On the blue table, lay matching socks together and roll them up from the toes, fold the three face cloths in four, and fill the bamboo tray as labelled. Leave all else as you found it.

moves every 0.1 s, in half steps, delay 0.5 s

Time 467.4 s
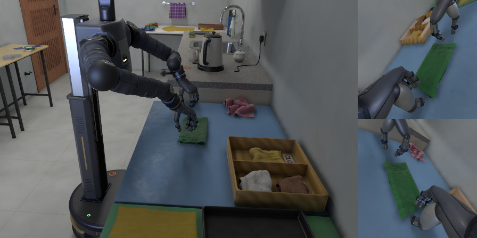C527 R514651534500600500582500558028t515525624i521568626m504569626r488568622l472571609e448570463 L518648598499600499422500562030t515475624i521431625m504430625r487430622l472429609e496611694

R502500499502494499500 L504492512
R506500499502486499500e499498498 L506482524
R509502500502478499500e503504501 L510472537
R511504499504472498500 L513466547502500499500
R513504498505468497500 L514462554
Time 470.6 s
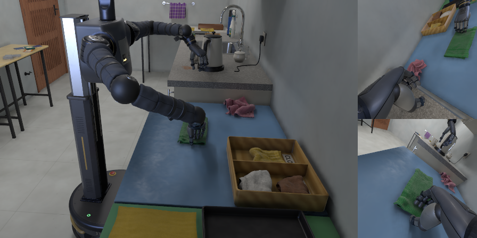C527 R522668535498599513513487598028t515525624i521568626m504568626r488568622l472571609e462586472 L533620659500600500422500562030t515475624i521431625m504430625r487430622l472429609e459575732

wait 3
Rm500501500
Rt500504500i500494500m500495500r500495500l500495500
hold
Ri500494500r500495500l501495500
R499506498t500504500i500493499m500495500r500495500l501494500
Rt500504500i500493499m500495500r500495500l500494500
R498508496m500495500r500495500l500495500
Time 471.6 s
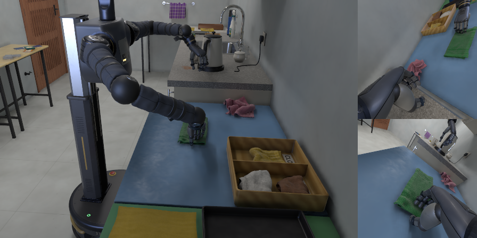C527 R522668535499599513513487598027t515525624i521567626m504568625r488568622l472570609e462586472 L533620659500600500422500562030t515475624i521431625m504430625r487430622l472429609e459575732

Rt499504500i500495500m500495500r500495500l500495500
Rt499505500i500495500m500495500r500495500l500494500
Ri500495500r500495500l500494500
R498508496t500506499i500493499m500495500r500494500l500494500
R498506496t500506499i500493499m500495500r500494500l500494500
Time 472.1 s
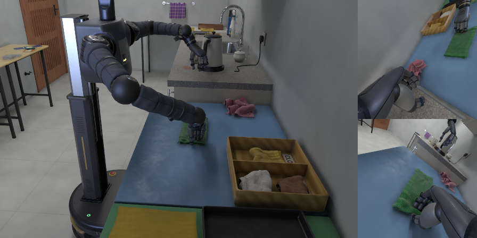C527 R522668535499599513513487598014t516531624i521559625m504561625r488560622l472561609e462587472 L533620659500600500422500562030t515475624i521431625m504430625r487430622l472429609e459575732

Rt500506500i500493499r500494500
Ri500498499m500495500r500495499
Rt500502499m500495500
Rt500504499i500498499m501499500
Rt501513496i499492498m501498498
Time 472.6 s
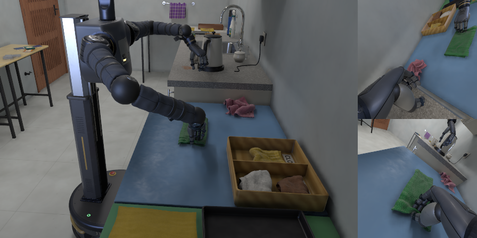C527 R522668535499599513513487598005t515535625i521554626m504555625r488553622l472553610e462586472 L533620659500600500422500562030t515475624i521431625m504430625r487430622l472429609e459575732

Rt502522493i499488496m501496497
Rt502527490i498485494m500494497
hold
hold
R499506498
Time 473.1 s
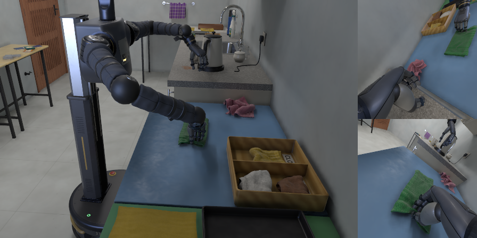C527 R522668535499599513513487598002t515535625i521553626m504552625r487547621l472549609e462586472 L533620659500600500422500562030t515475624i521431625m504430625r487430622l472429609e459575732

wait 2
R500496500496500500500
R500490500491502500500
R500480500487502502500
R499470503485500501500
R500464504483500502500
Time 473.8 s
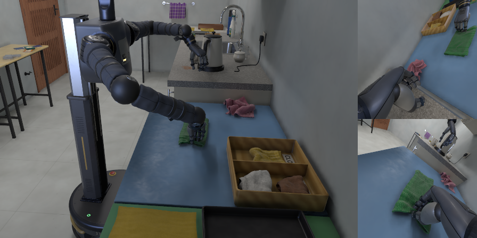C527 R522668535499599513513487598001t514537625i519553626m503552625r487547621l472549609e462586472 L533620659500600500422500562030t515475624i521431625m504430625r487430622l472429609e459575732

R499466507483500502500
R501468511482500500500
R503470514482500500500e524458512
R503470519480500501500e530458519
R503470523480500501500e528464519
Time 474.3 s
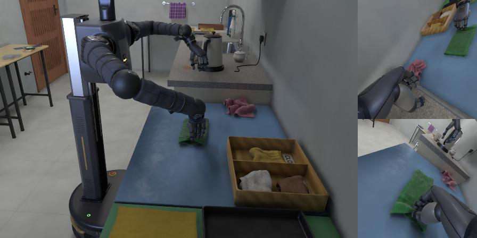C527 R522661535498600500513501599000t514537625i519553626m503552625r488547621l472549609e464579471 L533620659500600500422500562030t515475624i521431625m504430625r487430622l472429609e459575732

R502478521485500501500e525472519
R501486515489500501500
R502492508
hold
hold
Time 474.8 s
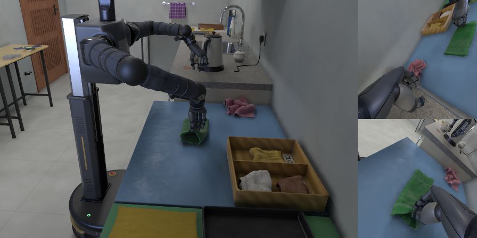C527 R523653539497599484513516598000t514537625i519552626m503552625r488547621l472549609e470569475 L533619659500600500422500562030t515475624i521431625m504430625r487430622l472429609e459575732

hold
R497506495504500500500
R496514488511500499500
R497524481520500499500
R497530477524500499500
R496532475524500499500
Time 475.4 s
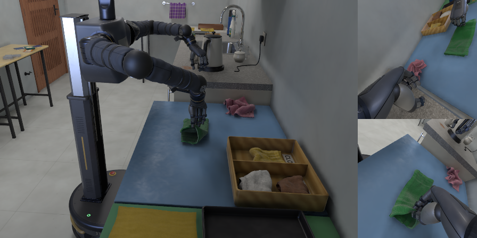C527 R523651541497598479513521597000t514537625i519552626m503552625r488547621l472549609e473567477 L533620659500600500422500562030t515475624i521431625m504430625r487430622l472429609e459574732

R498532479521500498500
R498534483515500499500
R497534486512500501500
R497528490509500500500
R499522494506500499500
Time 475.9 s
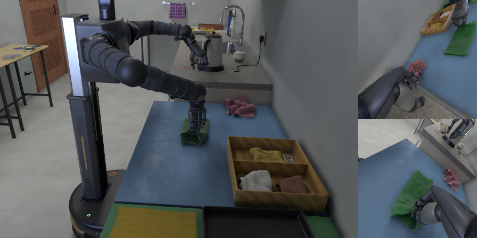C527 R522658537498600496513504599000t514537625i519553626m503552625r488547621l472549609e465576472 L533620659500600500422500562030t515475624i521431625m504430625r487430622l472429609e459574732

R501510497503500501500
hold
hold
hold
Rt503522491i501486494m501495497r500501500l500501500
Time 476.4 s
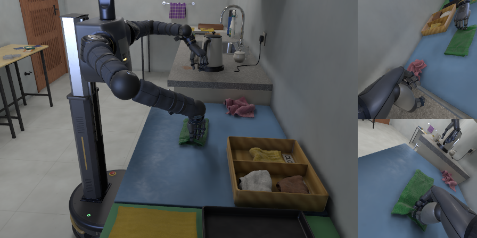C527 R522666534498600507513493599000t514537625i519553626m503552625r488547621l472549609e462583471 L533620659500600500422500562030t515475624i521431625m504430625r487430622l472429609e459574732

R499500498t502514495i501493497m501499499r500504501l500504500
Rt501500499i502506500m501506500r500508500l500511500
R498498496i501503499m500504500r500508500l501506500
Rt500491500i501510499m500511500r500514501l500511500
R501498497t500495500i500505499m500504500r500506500l500505500
R501498497498498501500t500490500i500510500m500509500r500509500l500507500
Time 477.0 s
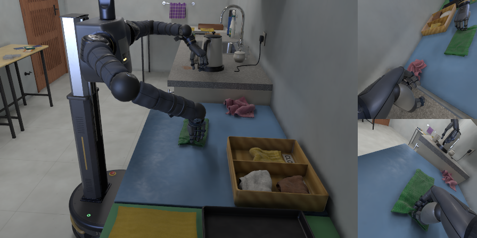C527 R522666534497600507513493599000t515538625i520553626m504553625r488548621l472550609e462584471 L533620659500600500422500562030t515475624i521431625m504430625r487430622l472429609e459574732

Rt500497500i500503500m500502500r500504499l500505500
R499498498t500492500i500507500m500508500r500509500l501509500
Rt500497500i500502500m500503500r500504500l500506500
R500498496t500492500i500507500m500508500r500508500l500509500
Rt500497500i500503500m500503500r500503500l500503500e502492499
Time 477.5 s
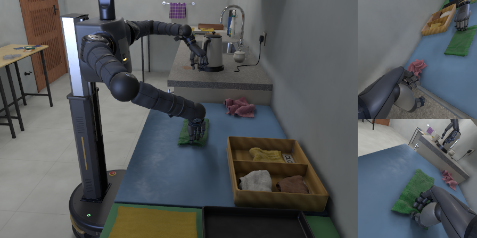C527 R522666533497600507513493599015t515532624i521562625m504562625r488561622l472562609e462583471 L533620659500600500422500562030t515475624i521431625m504430625r487430622l472429609e459574732

R499500498497500499500t500493500i500507500m500507500r500508500l500507500
R500498500t500495500r500505500
R499498498
hold
hold
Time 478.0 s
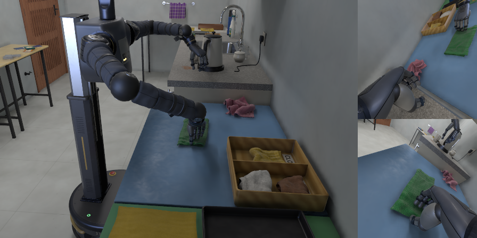C527 R522665532497600506512494599032t515523624i521570625m504571625r488571621l472573610e462583471 L533620659500600500422500562030t515475624i521431625m504430625r487430622l472429609e459575732

hold
R501504502503502501500 L500500500
R501506502504502500500
R499506503506500499500
R499506503506500499500
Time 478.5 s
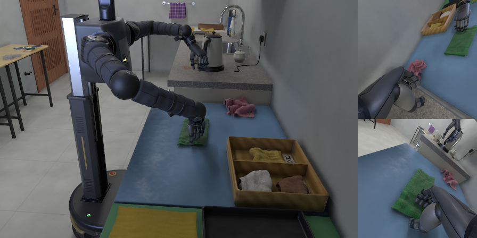C527 R521665532497600505512495599043t515518624i521576625m504576625r487577622l472578610e462582471 L533620659500600500422500562030t515475624i521431625m504430625r487430622l472429609e459575732

R499508503506500499500
R501506502504500500500
R501504502
hold
hold
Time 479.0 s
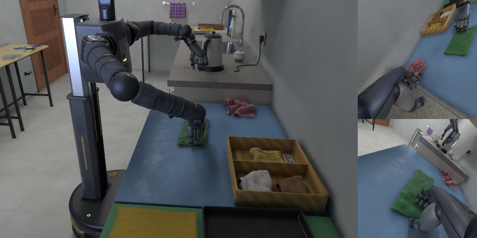C527 R521667533498599510513490599043t515518624i521576625m504576625r487577622l472578610e462584471 L533620659500600500422500562030t515475624i521431625m504430625r487430622l472429609e459575732

hold
R498502501
R498504501
R500506500
R500508500
R500508500
Ri500501500m500501500
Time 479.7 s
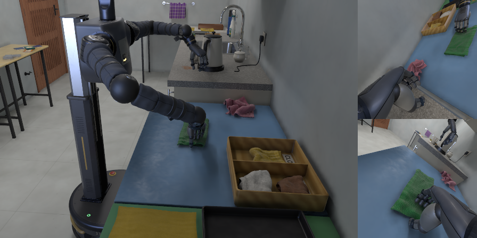C527 R522668533497599511513489599043t515518624i521576625m504576625r487577622l472578610e462585471 L533620659500600500422500562030t515475624i521431625m504430625r487430622l472429609e459575732

hold
hold
hold
R498508501502500499500
Ri499500500
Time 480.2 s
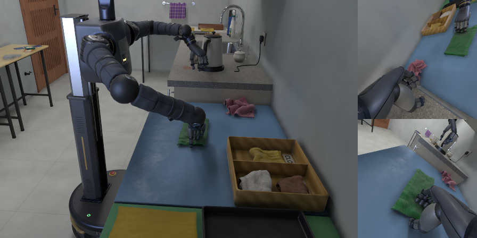C527 R522668533498599511513489599044t515518624i521576625m504576625r487577622l472578610e462586471 L533620659500600500422500562030t515475624i521431625m504430625r487430622l472429609e459575732

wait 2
Rt500502500i500499500r500495500l500495500
Rt500509499i500496500m500498500
R499508498503500501500t501515497i500493499m500496499
Rt501521496i500490499m500495499r500498500
R500506500504500500500t501518496i500490498m500494499r500497500l500497500
Rt501512497i500491498m500494499r500496500l500496500
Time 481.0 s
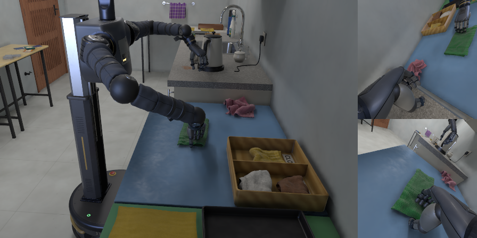C527 R522668533498599511513489599044t515517624i520576625m504576625r487576622l472577610e462586471 L533620659500600500422500562030t515475624i521431625m504430625r487430622l472429609e459575732

R498506496504500500500t501508498i500492498m500494499r500495500l500495500
R498508496t500505499i500493499m500495500r500495500l500495500
R498508496504500500500t500504499i500494499m500496500r500496500
R498508496504500500500t500504499i500494499m500496500r500496500l500497500
R500508496506500499500t500505499i500493499m500496500l500497500
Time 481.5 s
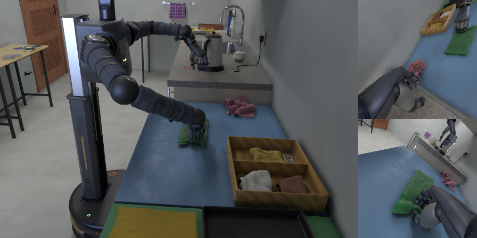C527 R522669533498599514513486598011t517541620i521565623m504568623r488569621l472571610e461587471 L533620659500600500422500562030t515475624i521431625m504430625r487430622l472429609e459575732

R500508496506500499500r500497500
R497508495509502500500t500506498i500493498m500496500r500497500l500497500
R497508495509502500500t500507498i500492498m500496500r500497500l500497500
R500508496509500500500
R500508496508500498500i500491498m500496499r500498500
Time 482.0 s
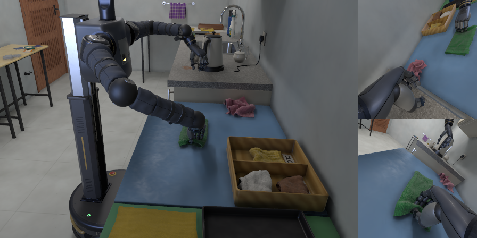C527 R522669533499598519513481597005t517543620i521562624m504564623r488564621l472565610e460589471 L533620659500600500422500562030t515475624i521431625m504430625r487430622l472429609e459575732

R498508496504500500500t500508497m500496499r500498500l500499500
Rm500495499r500498500l500499500
R499508498500500500500i499490497r500498500l500498500
Rr500498500
Rt500509497
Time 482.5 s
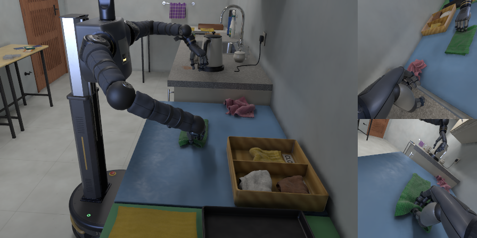C527 R522669533500596528513472595004t517544620i521562625m504562624r487560622l472562610e458592471 L533620659500600500422500562030t515475624i521431625m504430625r487430622l472429609e459575732

Rm500495499r500498500
Ri500490497
R500498500i500489497l500499500
R500496500492500502500t500509496r500498499
R501490502485500501500t500510496m501495498
R500478504482500500500i499489496r500498500l500499500
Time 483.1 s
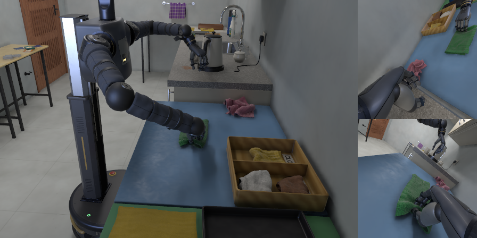C527 R522669533500596529513471595003t517544621i521562625m504561625r487558622l472560610e458592471 L533619659500600500422500562030t515475624i521431625m504430625r487430622l472429609e459575732

R500470509478500500500m500495498
R502468513476500501500
R503468514474500502500
R503470519474500502500t501511496e527452509
R503474519476500501500
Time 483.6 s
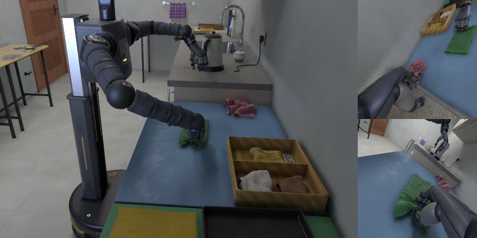C527 R522666533500598520513480597002t517543621i522561625m504560625r487556621l472558610e459588470 L533620659500600500422500562030t515475624i521431625m504430625r487430622l472429609e459575732

R501482515480500501500l500499500
R500490509487500502500t500512495i499489496r500499500
Rm501496498
R500498500
hold
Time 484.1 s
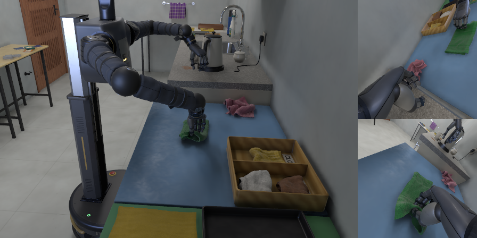C527 R522658537499600496513504599001t517543621i521560625m504559624r487555622l472558610e465577472 L533619659500600500422500562030t515475624i521431625m504430625r487430622l472429609e459575732

Rm500496499
hold
hold
R500504496504500500500i500488496
R500510491511500499500
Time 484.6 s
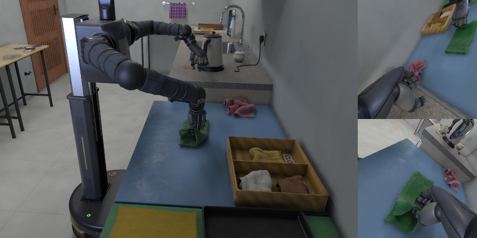C527 R522657537498600491513509599001t517543621i521560625m504558624r487555622l472557610e467574473 L533620659500600500422500562030t515475624i521431625m504430625r487430622l472429609e459575732

R498518483519500497500
R496524479526500498500m500496498
R495528478526502498500l501499500
R498530479521500498500
R498526483516500501500
R497520490512500501500i499488496
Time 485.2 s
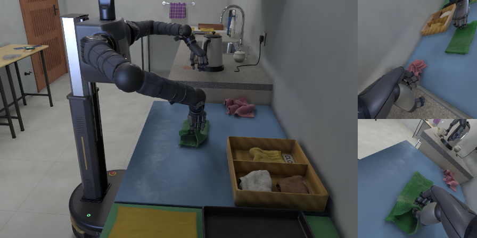C527 R522660535499600501513499599001t517543621i521560625m504558625r487555622l472557610e464578471 L533620659500600500422500562030t515475624i521431625m504430625r487430622l472429609e459575732

R500512496
R499506498
hold
hold
R499498498496500502500
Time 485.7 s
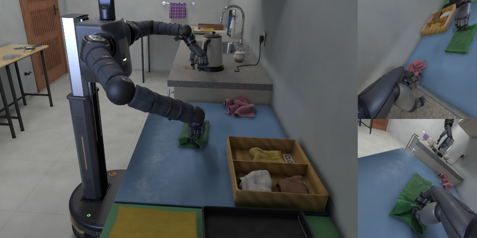C527 R522666532500599517513483598001t517544621i521560625m504558624r487555622l473556610e458587470 L533620659500600500422500562030t515475624i521431625m504430625r487430622l472429609e459575732

R501498497492500502500t500509497i499490497m500497499r500501500l499501500
R501498497490500503500t499498501i499497499m500502500r500506500l499506500e510484502
R499498498492500502500t498489503i500502500m500505501r500508500l500506500
R499498498491500500500t498482503i500508500m500510501r500509499l500509500
R498498496489500501500t499487502i500504500m500504501r500505500
R500498496490500503500t500487500i500509500m500508500r500509500l501509500
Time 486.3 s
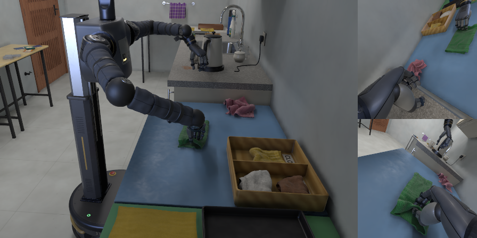C527 R521667531499599516513484598001t517543621i521560625m504558624r487555622l473556610e459587470 L533620659500600500422500562030t515475624i521431625m504430625r487430622l472429609e459575732

R501498497492500502500t500497500i500502500m500501500r500504500l500505500
R501496497492500502500t500493500i500507500m500507500r500509500l500509500
R499496498491500500500t500498500i500502500m500503500r500503500l500504500
R499496498489500501500t500494500i500507500m500508500r500507500l500508500
R499496498492500502500r500505500
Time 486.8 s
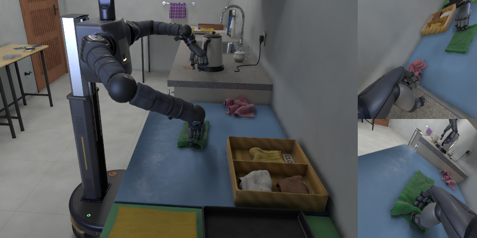C527 R521666530498600507514494599023t515528625i521566625m504566626r487564621l472566610e461583470 L533620659500600500422500562030t515475624i521431625m504430625r487430622l472429609e459575732

R499494503t500496500
R501490506502500499500
R503486510504500500500
R503488510504500500500
R501494506
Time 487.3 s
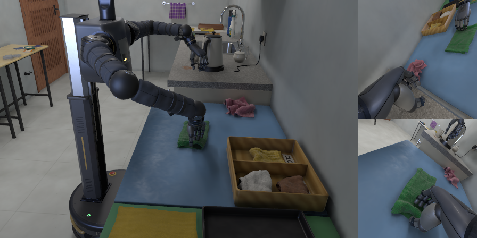C527 R521665529496600498514503599041t515519625i521575625m504575626r487575622l472578610e462581471 L533620659500600500422500562030t515475624i521431625m504430625r487430622l472429609e459575732

hold
hold
hold
R499500503502500499500t500501500i500499500m500499500r500499500l500499500
R499502507
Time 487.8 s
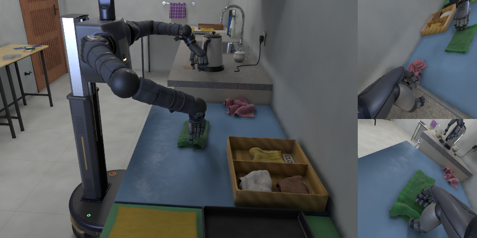C527 R522663531496600500514500599044t515518624i521576625m504577626r487577622l472579610e462580471 L533620659500600500422500562030t515475624i521431625m504430625r487430622l472429609e459575732

R501508511502498499500
R502510513504498500500e510504506
R500512509
R500514504
R499514503
R499510503
